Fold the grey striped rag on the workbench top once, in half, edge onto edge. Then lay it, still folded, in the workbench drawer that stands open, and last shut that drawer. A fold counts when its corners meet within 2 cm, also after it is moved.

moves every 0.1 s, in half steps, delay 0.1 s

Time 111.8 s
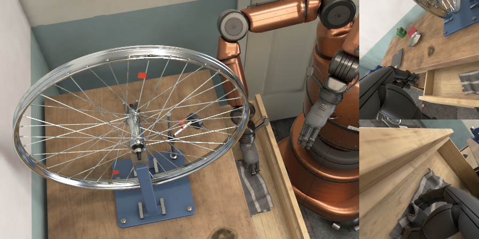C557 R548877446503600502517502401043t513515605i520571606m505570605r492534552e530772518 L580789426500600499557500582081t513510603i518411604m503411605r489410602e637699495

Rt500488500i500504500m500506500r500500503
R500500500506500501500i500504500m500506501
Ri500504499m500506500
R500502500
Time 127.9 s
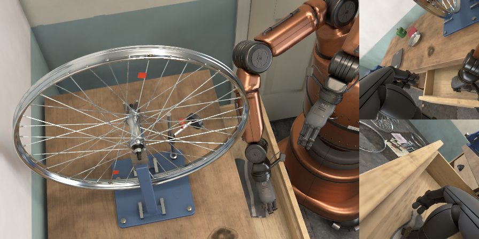C557 R559873407510599497517496401030t513518604i520561605m505561605r492534555e543772483 L580789426500600499557500582081t513510603i518411604m503411605r489410602e637699495

R501516502t500500501i500499500m500500501r500500501
R500516500t500499500i500501500m500501500r500500501
R500514500m500502501r500500501
R501510502t500498500
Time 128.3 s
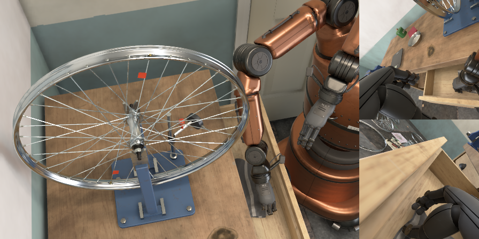C557 R559876407510600497517496401027t513520605i520559605m506560605r492533555e544775483 L580789426500600499557500582081t513510603i518411604m503411605r489410602e637699495

hold
hold
R500504503503500500500t500504500i500495500m500495500
R501504504506500501500
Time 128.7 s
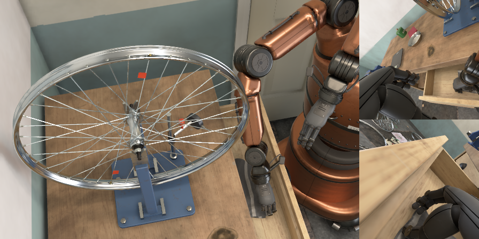C557 R559877407509600498517497401027t513520604i520560605m506560605r492534556e544775482 L580789426500600499557501582081t513510603i518411604m503411605r489410602e637699495

R499504506t500504500m500495500
R499504506t500504500i500495500m500495500
R498504507i500495500m500496500
R498504507t500503500i500495500m500496500
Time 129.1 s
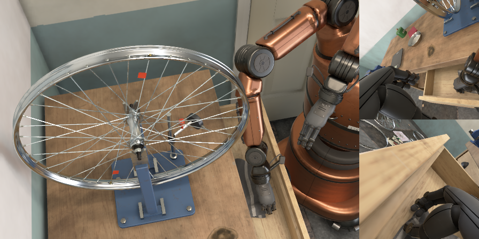C557 R559877408509600499517498401016t513524604i520553605m506554605r492534556e544774481 L580789426500600499557501582081t513510603i518411604m503411605r489410602e637699495

R499504508t500503500i500495500m500496500
Rt500503500i500495500m500496501
R499502506t499503501m500496501
R501502507m500497501
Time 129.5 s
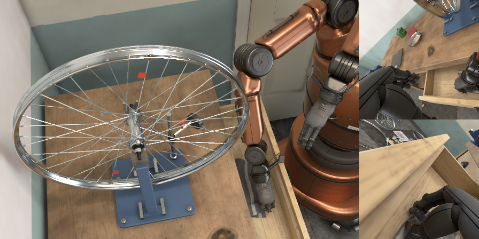C557 R559877409509600500517498401007t513528604i520547605m505549605r492534556e544774482 L580789426500600499557501582081t513510603i518411604m503411605r489410602e637699495

R499504508t499504500
Rt500504498i499496499m500498499
R499500506t501507497i499494498m500496498r500500498
R498494504t501508497i499494498m499496498
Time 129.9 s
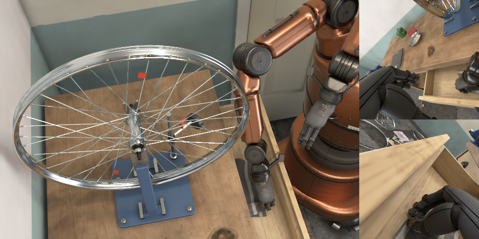C557 R559877410509600500517498401000t513533604i520545605m505546604r492534556e543774483 L580789426500600499557501582081t513510603i518411604m503411605r489410602e637699495

R492480503501500502500i499495499m499496499r500500497
R487466503501500504500t501507498
R487462503502500506500r500500498
R487466503t500505498r500500498
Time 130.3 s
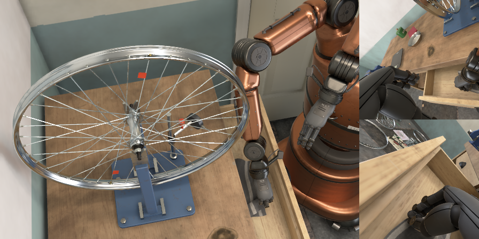C557 R557872410507600500517499401000t513535603i519541604m505545604r492534552e542770484 L580789426500600499557500582081t513510603i518411604m503411605r489410602e637699495

R491480502501500502500t500503499i500499499r500500498
Rt500501500m500498500r500500498
R501498502t500500501i501500500m501499500r500501498
Rt500499500m501500500r500501499
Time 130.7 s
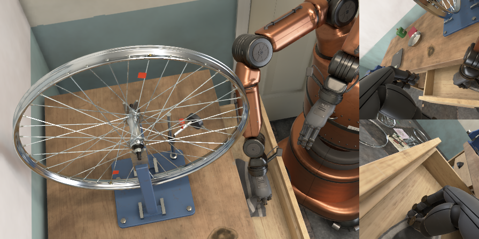C557 R555869411506600501517500401000t513534603i519542604m505544605r492534550e543765483 L580789426500600499557500582081t513510603i518411604m503411605r489410602e637699495

Rr500501501
Rt499500500r500500502
Rt499500500r500500503
hold
Rr500500502
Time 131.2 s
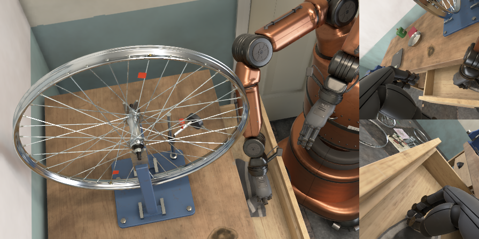C557 R555869411506600501517500401000t513533604i520542605m506545605r492534552e542764483 L580789426500600499557500582081t513510603i518411604m503411605r489410602e637699495

R497498500500500503500t500499500
R487494503498502507500r500499501
R475490504499506511500
R469492506498506514500i500501500r500500501
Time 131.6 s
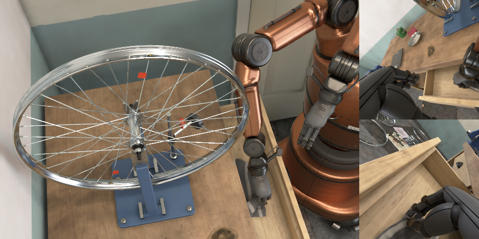C557 R553868411502600500515500401000t513532604i520542605m506545605r492534553e541764485 L580789426500600499557500582081t513510603i518411604m503411605r489410602e637699495

R469496506497506515500e484510525
R471504505498506517500r500500501e485520529
R477506503499506516500e491522517
R488504501t500501500e496510508
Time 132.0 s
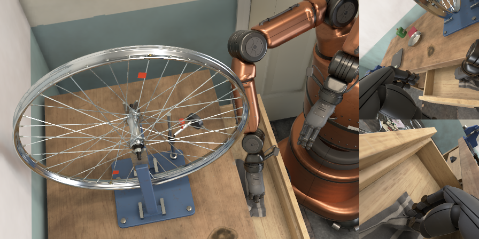C557 R547868412492600499511500401000t513532604i520543605m506545605r492534554e539766489 L580789426500600499557500582081t513510603i518411604m503411605r489410602e637699495

Ri500499500
hold
Rr500500499
hold
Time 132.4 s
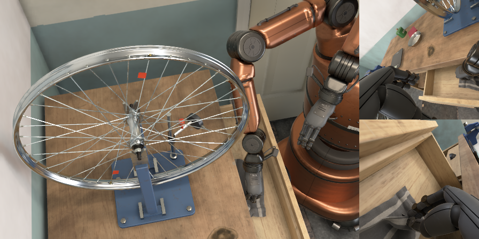C557 R545868412488599499510500400000t513532604i520542605m506545605r492534554e539767490 L580789426500600499557500582081t513510603i518411604m503411605r489410602e637699495

hold
R504500492497498500500
R507502479495496496500i500501500r500500501
R512504476492496493500
R520504480493496491500
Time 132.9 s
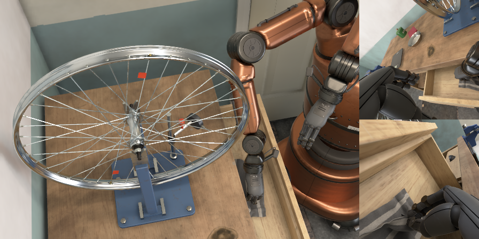C557 R546869409490599496511497401000t513532604i520542605m506545605r492534554e539770489 L580789426500600499557500582081t513510603i518411604m503411605r489410602e637699495

R525506486493496488500
R525506490493496485500
R524512494496496485500
R519518498500496487500
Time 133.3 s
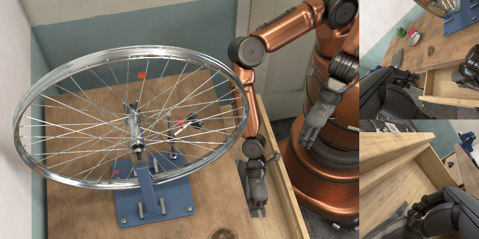C557 R551870406499600492514492401000t513532604i520543605m506545605r492534555e539773490 L580789426500600499557500582081t513510603i518411604m503411605r489410602e637699495

R512522503504498492500
R505522509506500498500
R502516509506500501500
R498506504
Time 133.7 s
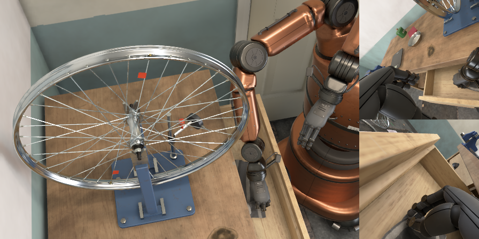C557 R554875407505600494515493401000t513532604i520543605m506545605r492534555e541775487 L580789426500600499557500582081t513510603i518411604m503411605r489410602e637699495

hold
hold
R500506500503500500500
R500512500506500498500
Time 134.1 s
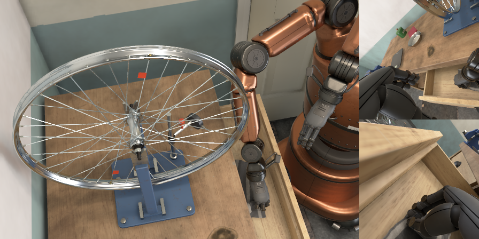C557 R554875408505600495515494401000t513532604i520543605m506545605r492534555e541775486 L580789426500600499557500582081t513510603i518411604m503411605r489410602e637699495

R502508499
hold
R500502500
hold
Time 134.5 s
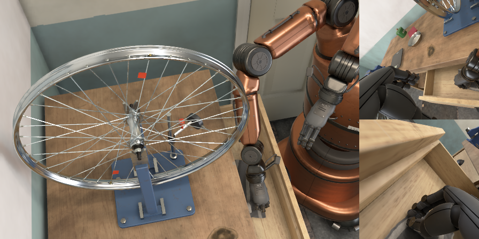C557 R554877407506600498515497401000t513532604i520543605m506545605r492534555e543775483 L580789426500600499557500582081t513510603i518411604m503411605r489410602e637699495

hold
Rt500499500
R500502497499502498500t500495500i500505501m500505501
R501502494499504498500t500487501i501515502m500514502r500500501
R499500493500504500500t500483501i500519501m500520501
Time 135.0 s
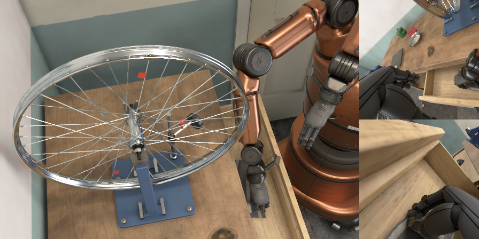C557 R554877407506600497514496401003t513530604i520545605m506546605r492534555e543775483 L580789426500600499557501582081t513510603i518411604m503411605r489410602e637699495

R499502493500504500500t500483500m500519500
R501502494500504500500t500485500i499511499m499515499
R502502496500504500500t499488499m499510499
R501502494500504500500t499490499m500505499
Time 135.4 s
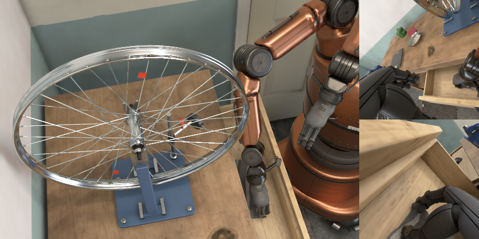C557 R554877405506600497511496401038t513514604i520563606m505567605r492534555e544775482 L580789426500600499557500582081t513510603i518411604m503411605r489410602e637699495

R501502494500504500500m500499501
R501500494500504500500t500496500m500496501
R499500496t500504501i500498500m500499501
R498500494499504498500t501511500i500496499m500499499r500500498
